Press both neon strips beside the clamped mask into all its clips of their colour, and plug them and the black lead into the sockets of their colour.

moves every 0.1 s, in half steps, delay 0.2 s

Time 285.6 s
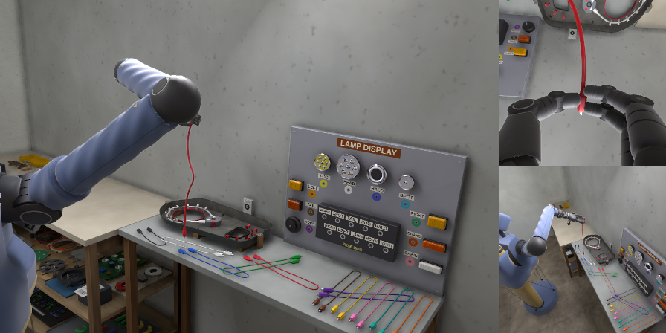C516 R452577677551553568420500560004t500485659i515511661m485513661e460535525

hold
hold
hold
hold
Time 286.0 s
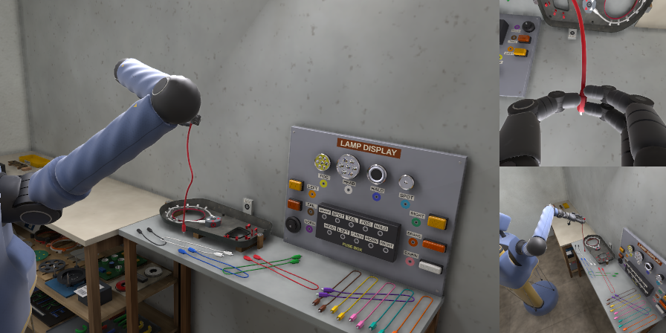C516 R452577677551553568420500560004t500485659i515511661m485513661e460535525

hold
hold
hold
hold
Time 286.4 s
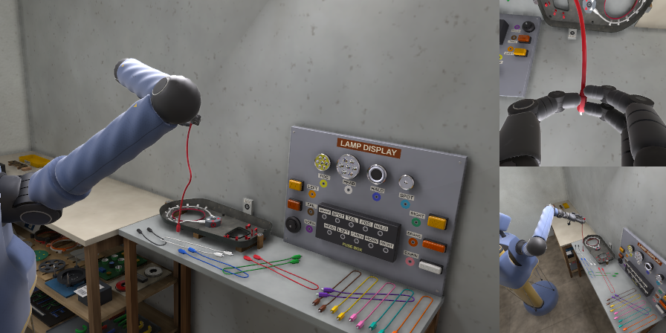C516 R452577677551553568420500560004t500485659i515511661m485513661e460535525

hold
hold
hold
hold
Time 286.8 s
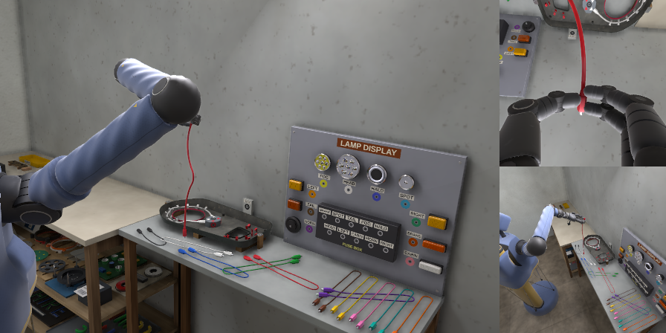C516 R452577677551553568420500560004t500485659i515511661m485513661e460535525

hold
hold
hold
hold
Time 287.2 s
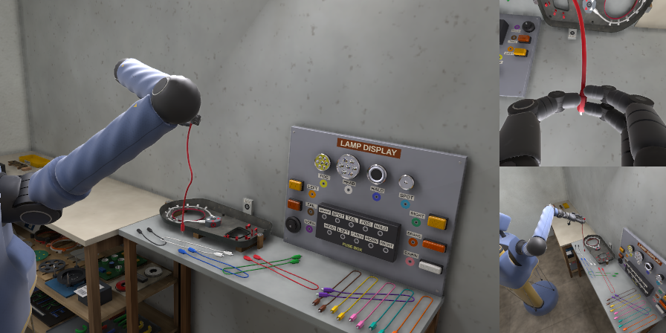C516 R452577677551553568420500560004t500485659i515511661m485513661e460535525

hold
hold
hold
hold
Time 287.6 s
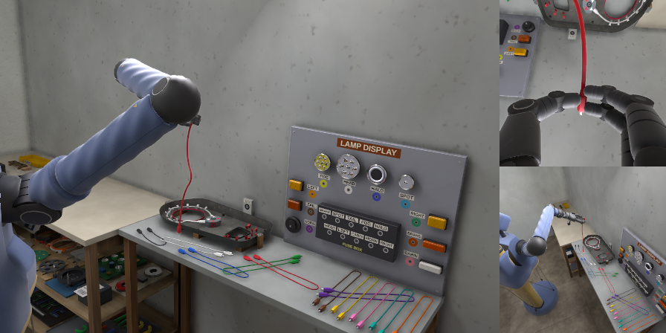C516 R452577677551553568420500560004t500485659i515511661m485513661e460535525

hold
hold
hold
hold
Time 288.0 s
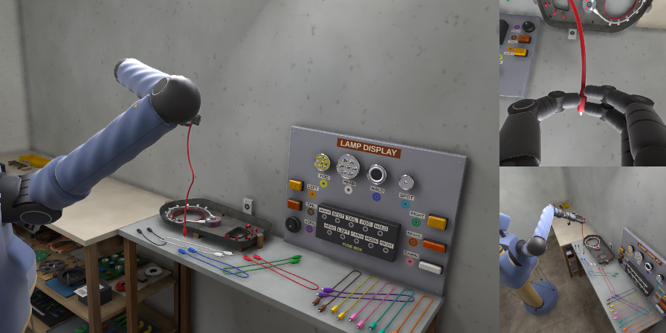C516 R452577677551553568420500560004t500485659i515511661m485513661e460535525

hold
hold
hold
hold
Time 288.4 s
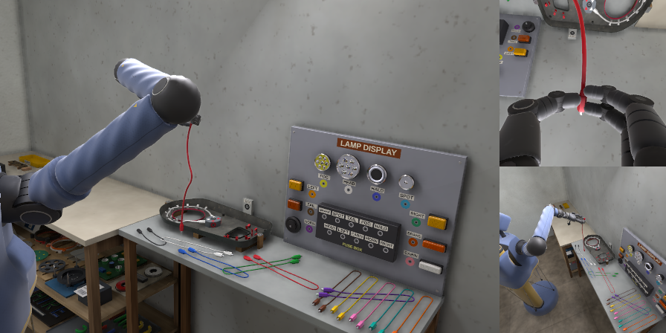C516 R452577677551553568420500560004t500485659i515511661m485513661e460535525

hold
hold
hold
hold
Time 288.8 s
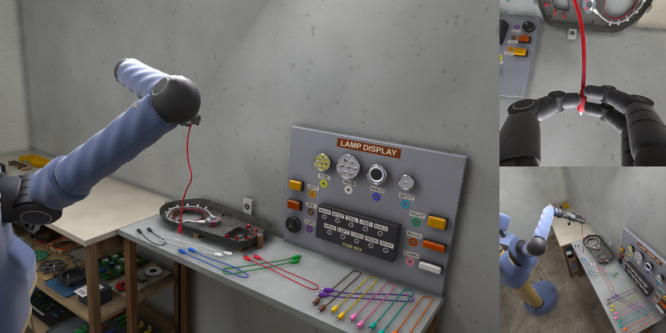C516 R452577677551553568420500560004t500485659i515511661m485513661e460535525

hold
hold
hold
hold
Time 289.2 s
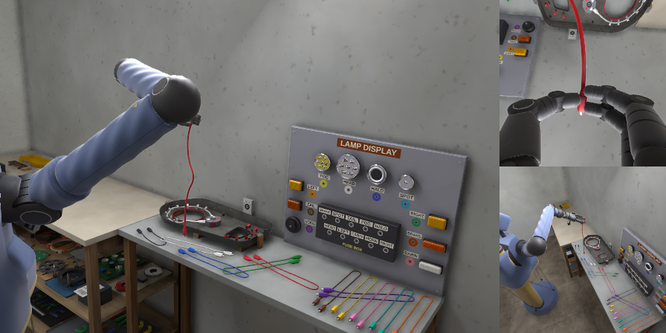C516 R452577677551553568420500560004t500485659i515511661m485513661e460535525

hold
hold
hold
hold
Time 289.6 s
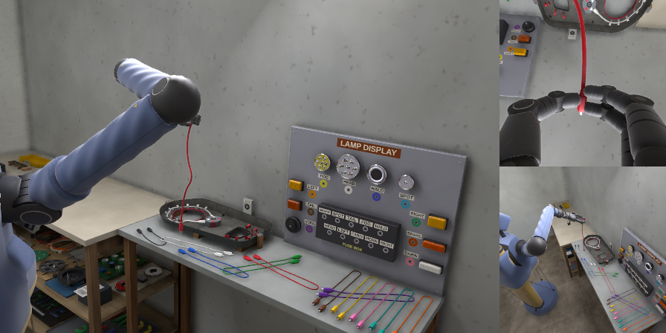C516 R452577677551553568420500560004t500485659i515511661m485513661e460535525

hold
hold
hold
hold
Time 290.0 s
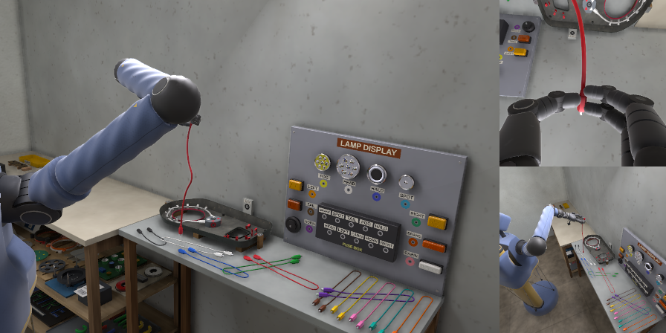C516 R452577677551553568420500560004t500485659i515511661m485513661e460535525

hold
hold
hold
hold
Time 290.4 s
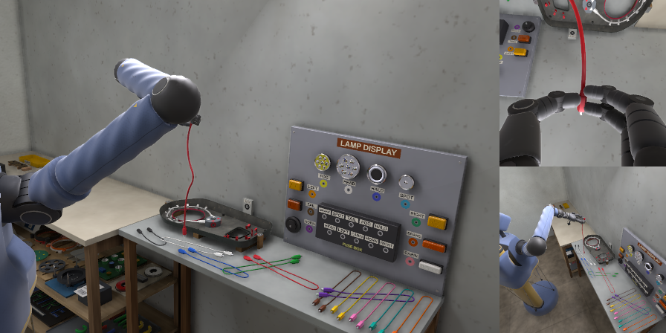C516 R452577677551553568420500560004t500485659i515511661m485513661e460535525

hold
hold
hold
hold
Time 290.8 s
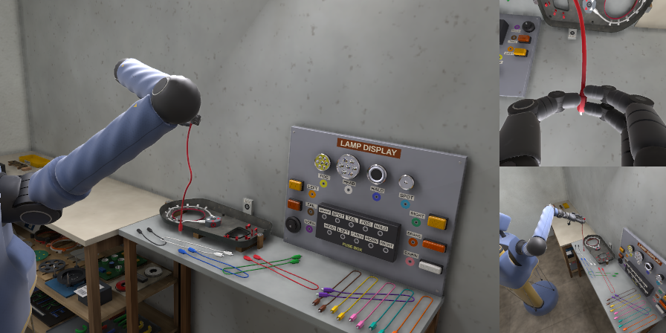C516 R452577677551553568420500560004t500485659i515511661m485513661e460535525

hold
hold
R500500496
R504504494498500500500
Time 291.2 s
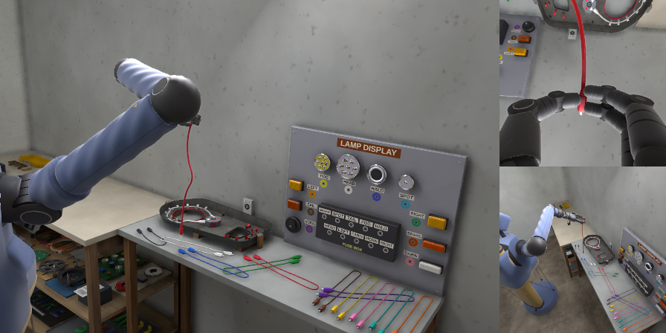C516 R452577677551553568420500560004t500485659i515511661m485513661e460535525

R511510493
R517514489498500502500e515528485
R521516488e517534481
R523518486e519536481
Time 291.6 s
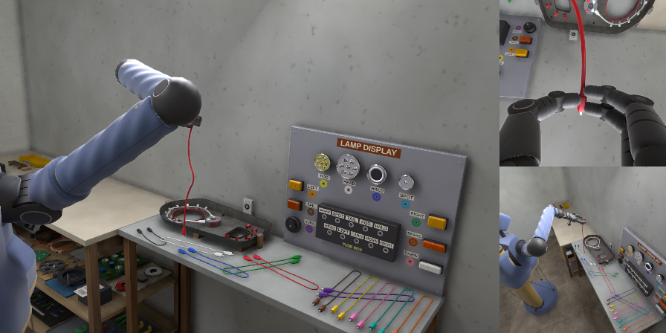C516 R454579676551553568420500560004t500485659i515511661m485513661e461536525

R523520486498500502500
R521520486
R521520486
R523520488498502500500
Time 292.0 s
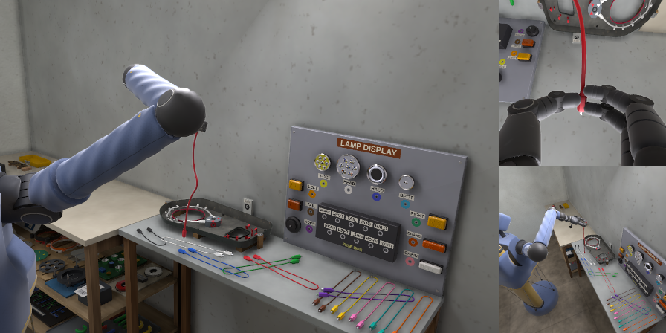C516 R459584674550555567420500560004t500485659i515511661m485513661e464542520

R523520488498502502500
R523520488498500502500
R527522492496498502500
R530524500496496502500
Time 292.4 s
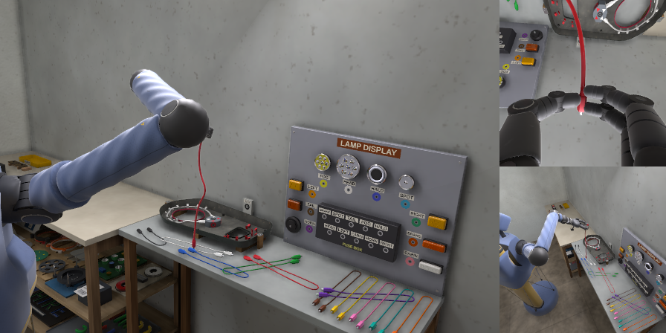C516 R465589671550556566420500560004t500485659i515511661m485513661e466548517

R537530515496494502500
R544534525494492502500
R550538536494488504500
R553540540494486504500
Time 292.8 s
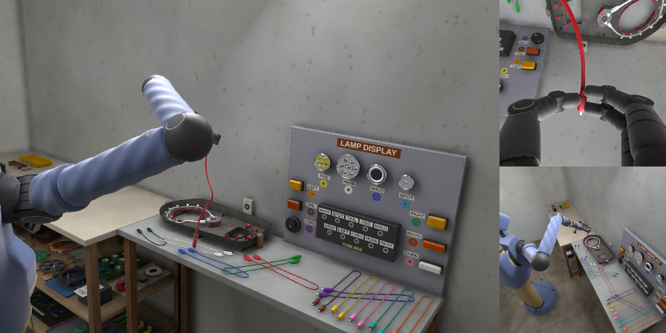C516 R472595671547559566418500558004t500485659i515511661m485513661e470556515

R553540540494486504500
R553540540494486504500
R551540540494484502500
R551540540494484502500
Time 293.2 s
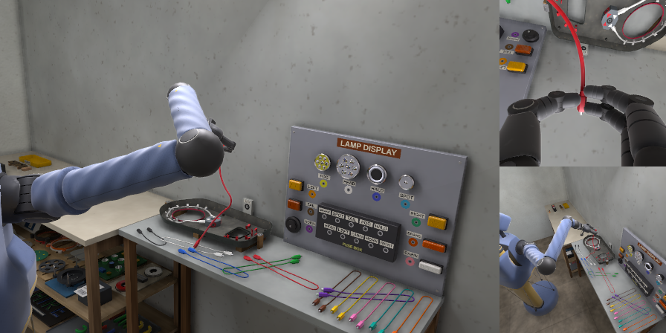C516 R484605679538564567413500549004t500485659i515511661m485513661e476567519

R549542538494484504500
R550542534494482502500
R548542532494482502500
R548542530494482502500
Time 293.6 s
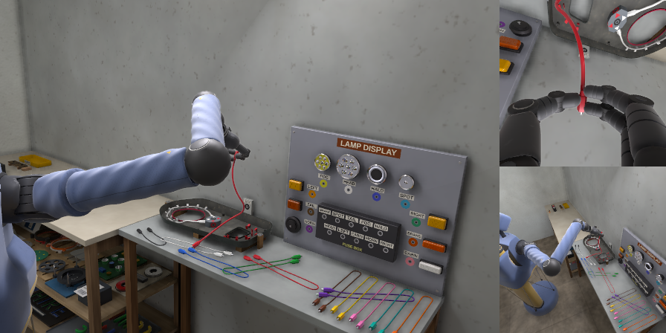C516 R496615688528568568407500538004t500485659i515511661m485513661e480573524

R544544529492482501500
R542544527492482501500
R536542525494478500500
R527542520494476500500
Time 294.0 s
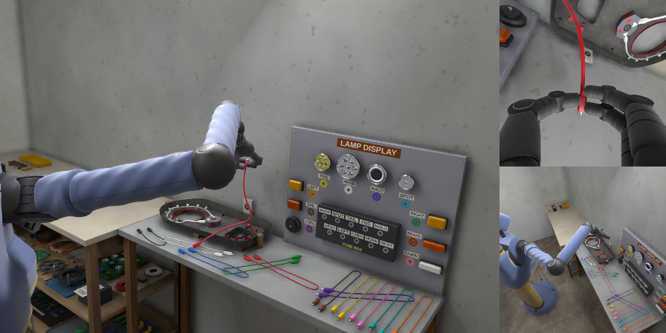C516 R507626695517572567403500524004t500485659i515511661m485513661e483577530

R515538513496476500500
R505534508496476498500
R502522504498482498500
R500512502498488500500
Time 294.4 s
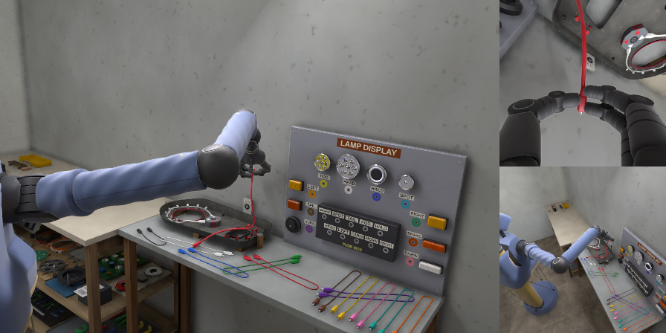C516 R513636700504576565400500506004t500485659i515511661m485513661e485579537

R496504500500494500500
hold
hold
hold
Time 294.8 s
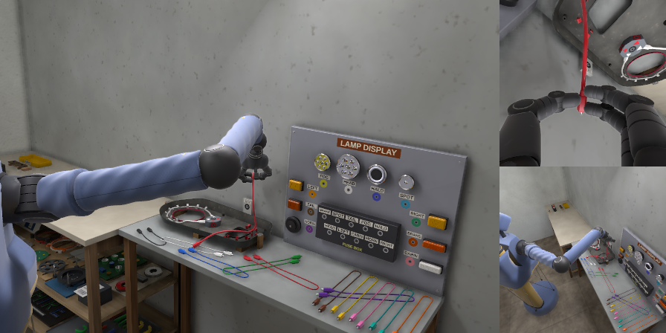C516 R513640701498577564400501496004t500485659i515511661m485513661e486580539

hold
hold
hold
R498496498
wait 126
R496498502500498500500
R496502506500498498500
R491508509500496496500
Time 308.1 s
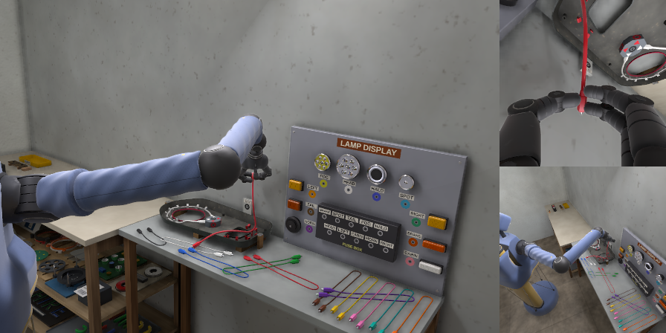C516 R513640701498576565400501496004t500485659i515511661m485513661e486580539

R487510515502494496500
R485512517502494496500
R487512515502496496500
R489508511502498498500
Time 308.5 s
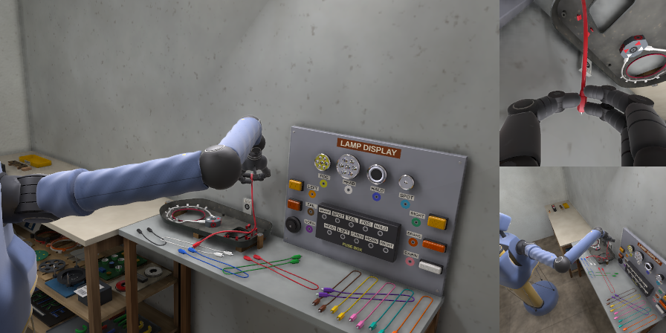C516 R512642704498576565400503493004t500485659i515511661m485513661e486581541

R492502505502498498500
R496500502
hold
hold
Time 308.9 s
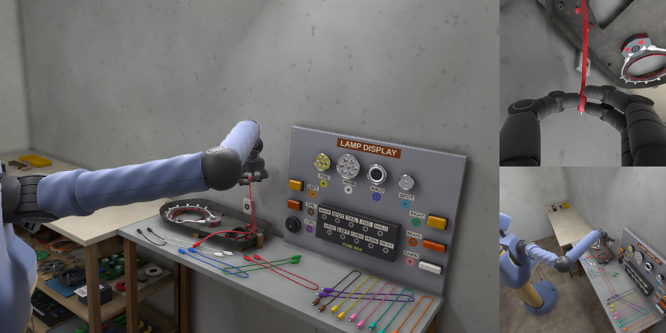C516 R510645707498575566401505491004t500485659i515511661m485513661e487582542

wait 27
R496496498500498500500
R494500500500492498500
R494508504500486496500
R489520507500474494500
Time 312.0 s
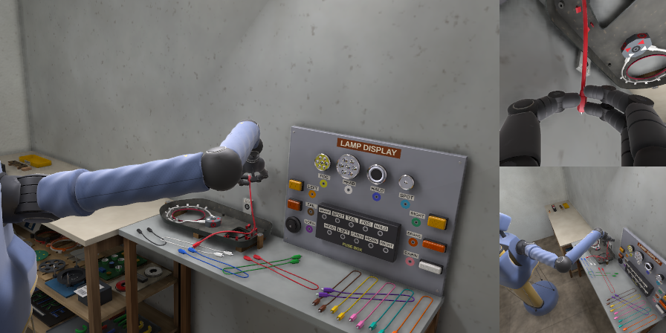C516 R510645707497575566401505490004t500485659i515511661m485513661e487582542

R485528511503464490500
R479534512501456486500
R471540512499450484500
R465542513497448480500e505504563
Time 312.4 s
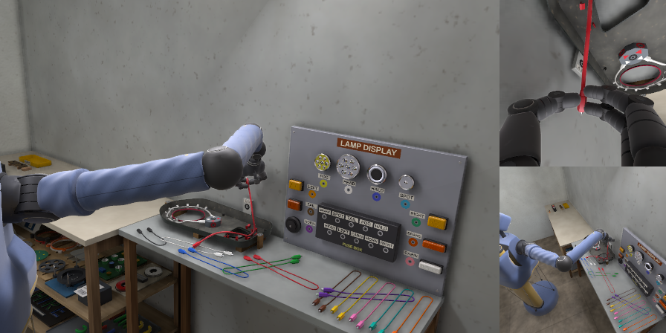C516 R507649709489575565405510472004t500485659i515511661m485513661e487582545

R461544515494446477500
R459544513492448477500
R459544513494450477500e503512574
R461542507497454480500
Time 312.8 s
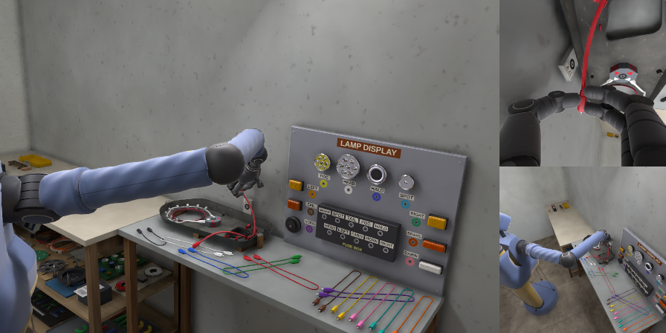C516 R500659712476579556426521437004t500485659i515511661m485513661e488581556

R466542500499462482500
R473540492503476480500
R477538486509486481500
R481536483511494483500
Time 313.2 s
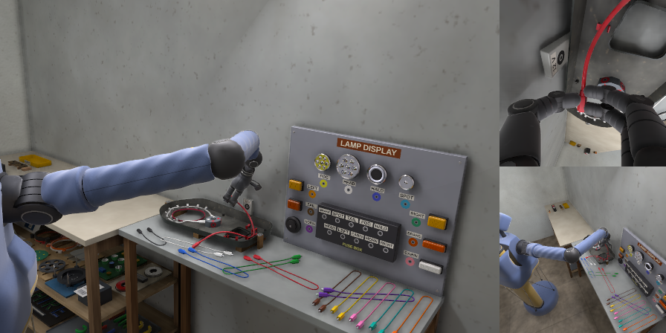C516 R492670713471585544455528415004t500485659i515511661m485513661e488582567

R485532483511498485500
R487524487509498489500
R493514491506498494500
R496506494
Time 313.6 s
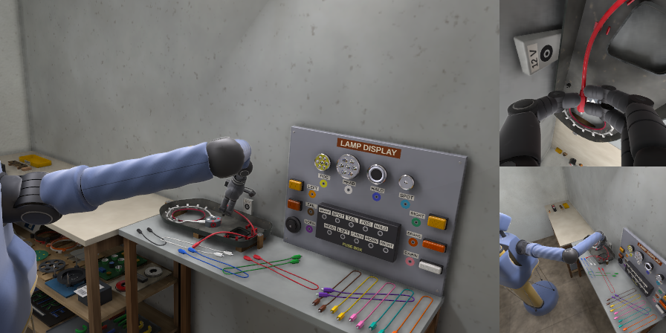C516 R488679711480585548466540415004t500485659i515511661m485513661e488579562

R498498496500500498500
hold
hold
hold
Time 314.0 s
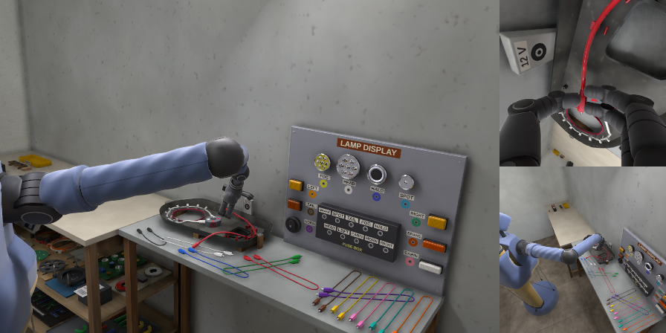C516 R488681710482585550468543415004t500485659i515511661m485513661e488579560

hold
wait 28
R498500498502502502500
R498504498502504504500
R500508496503508508500
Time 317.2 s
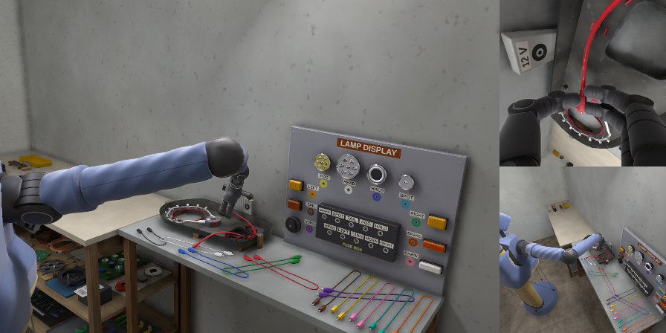C516 R488681710482585550468543415004t500485659i515511661m485513661e488579561

R500512496505512512500
R498516496507514517500
R498520496507516519500
R500520498505514516500
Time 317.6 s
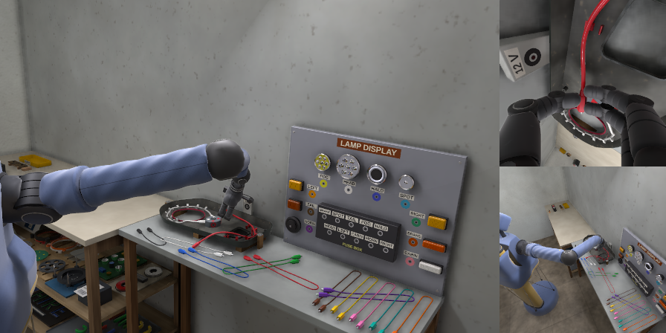C516 R488684710480583553461542419004t500485659i515511661m485513661e488581558

R500516498505512514500
R498510498503510510500
R498502496502506506500
hold
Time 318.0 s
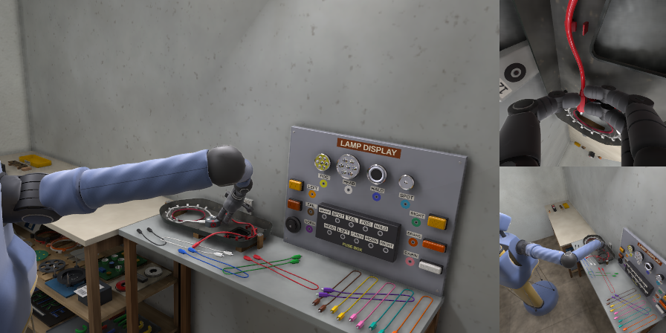C516 R488689710476578558447540425004t500485659i515511661m485513661e489584556

hold
hold
hold
R498498498
hold
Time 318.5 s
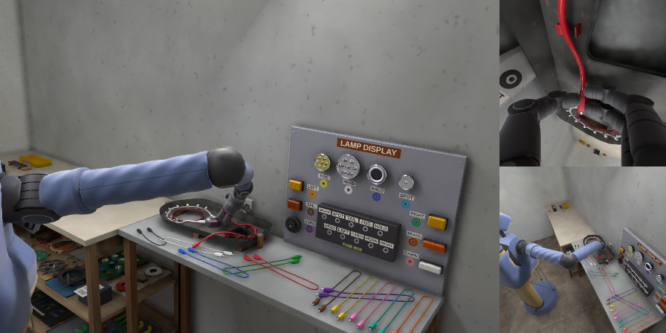C516 R488689710475577559444539427004t500485659i515511661m485513661e489585555

hold
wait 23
R498496500502500500500
R496496500504500502500
R492496501504500502500
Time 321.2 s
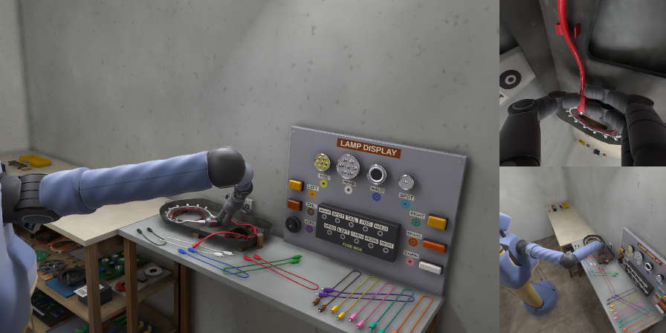C516 R488690710475577559444539427004t500485659i515511661m485513661e489585555

R490494501506500502500
R490494501
R492496499504500502500
hold
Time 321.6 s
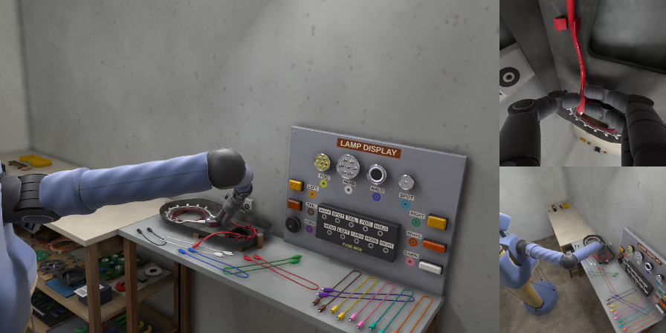C516 R486689711474574562444540428004t500485659i515511661m485513661e489586554

hold
hold
hold
hold
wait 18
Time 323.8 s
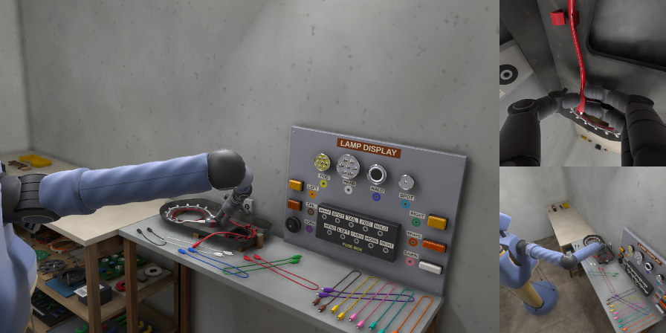C516 R486689711473573563443541428004t500485659i515511661m485513661e489586554

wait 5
R500496498
R502498498500500498500
R504500496498498496500
R508502495498496496500
R511504493497490492500
R513504493495484486500
R510504497491478479500e501502538
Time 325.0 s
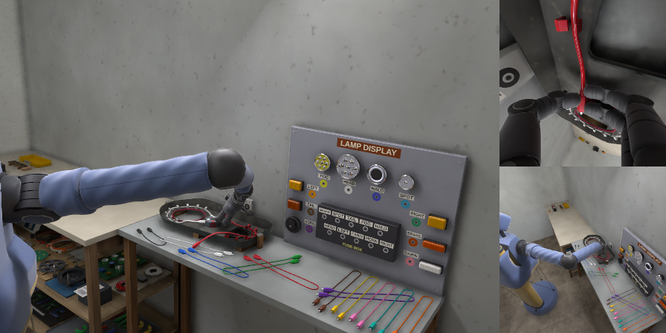C516 R487690710474575561446541427004t500485659i515511661m485513661e489586554

R508506499486472471500
R504506500481472464500
R500506502475474460500
R496506504475478460500
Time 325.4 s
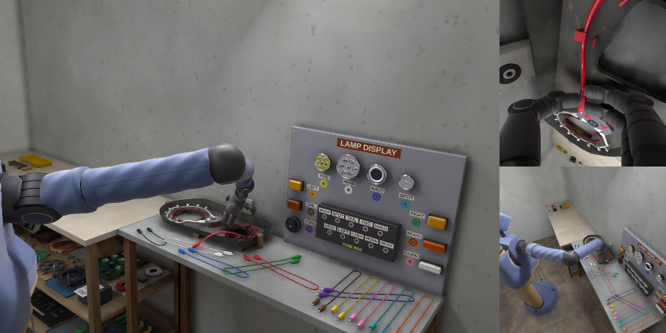C516 R490692710478584550469542415004t500485659i515511661m485513661e489584561

R496504504475484462500
R498502502480488472500
R498500500487492483500
R498496498495498492500
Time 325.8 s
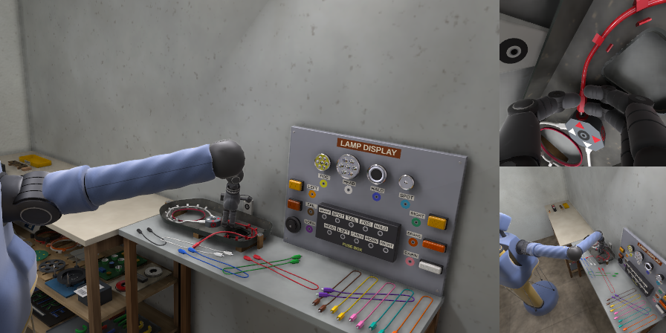C516 R490695711496595531493531405004t500485659i515511661m485513661e488584575

R498496496498500496500
hold
hold
R498496500
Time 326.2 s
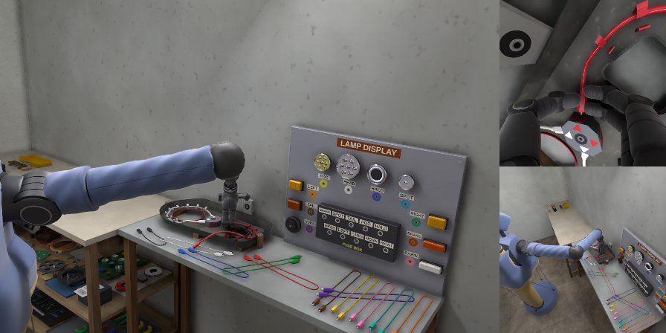C516 R490695710501596527497527404004t500485659i515511661m485513661e488586580

hold
hold
hold
hold
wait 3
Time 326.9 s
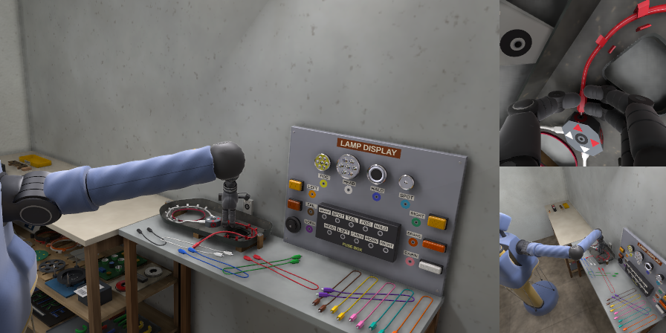C516 R490695710501596527497527404004t500485659i515511661m485513661e488587580

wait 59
R496496498500500498500
R494496500500498496500
R494496500500498496500
R494496498
R494496498
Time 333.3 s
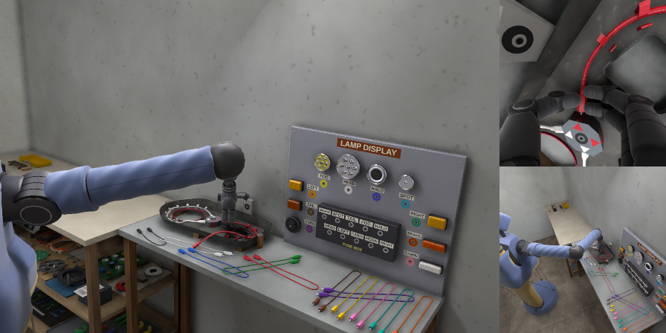C516 R489695711502596527498528404004t500485659i515511661m485513661e488587581

R494496498
R494496498
R492496497
R492496497
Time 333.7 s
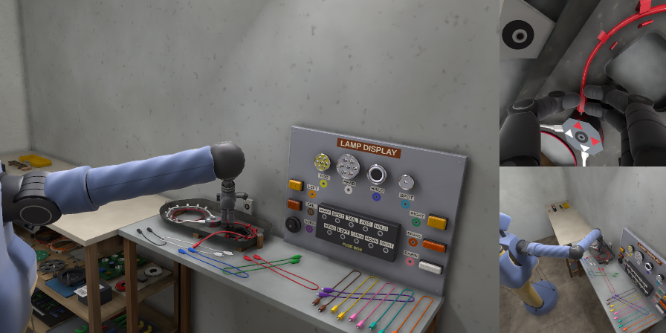C516 R489695711503596527498527404004t500485659i515511661m485513661e488587581

R492496497
hold
hold
hold
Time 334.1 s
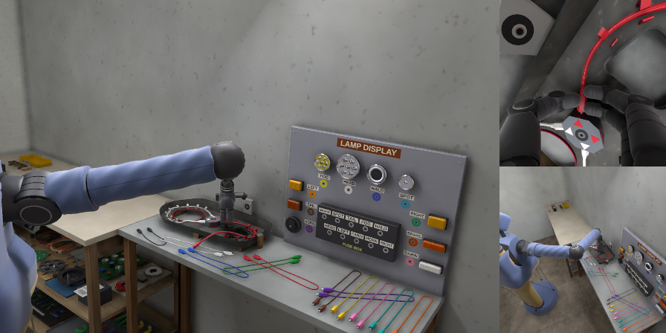C516 R488695711503596527498528404004t500485659i515511661m485513661e488587581

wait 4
R494498498
R488498499
R484496499
R482496499
R482496499
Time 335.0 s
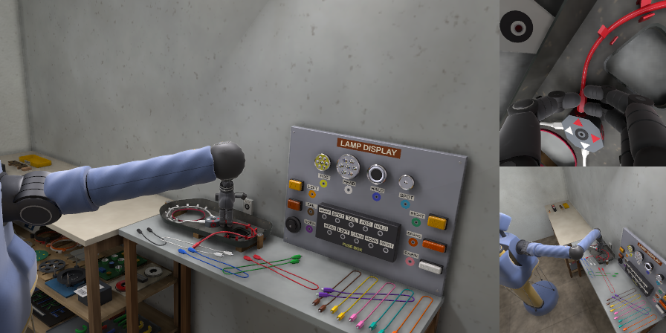C516 R487695711503596527498527404004t500485659i515511661m485513661e488587581

R480498499
R478498498
R476498498
hold
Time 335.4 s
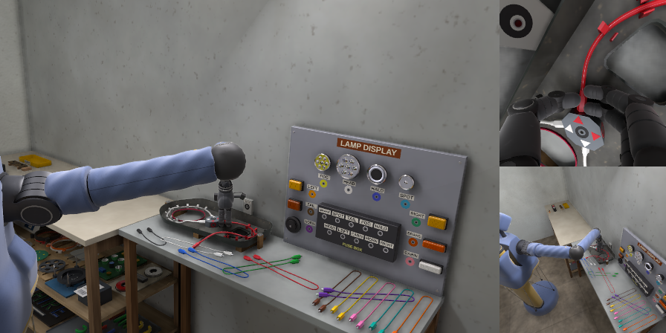C516 R486695711503596527498528404004t500485659i515510661m485513661e488587581

hold
R482498497
R488498497
R492498497
R492498499
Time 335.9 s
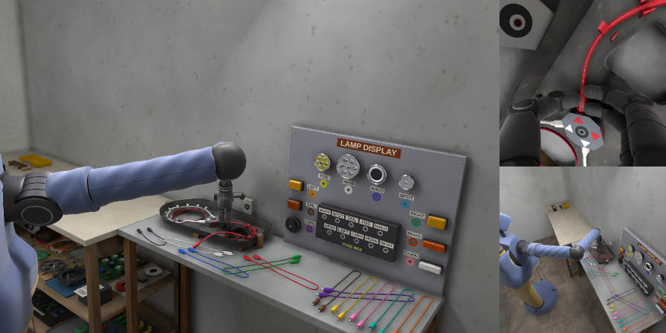C516 R486695711503596527498528404004t500485659i515510661m485513661e488587581

R492498499
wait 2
R498496500
R504496498
R506496498
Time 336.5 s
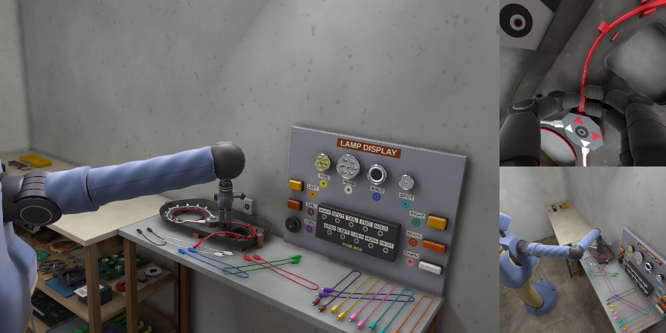C516 R486695711503596527498527404004t500485659i515511661m485513661e488587581

hold
hold
hold
hold
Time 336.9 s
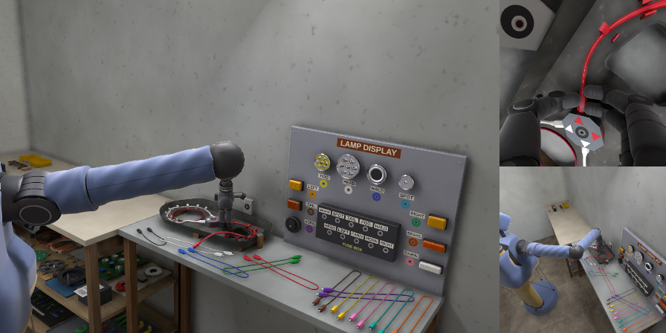C516 R486695711502596527499527404004t500485659i515511661m485513661e488587581

hold
hold
hold
hold
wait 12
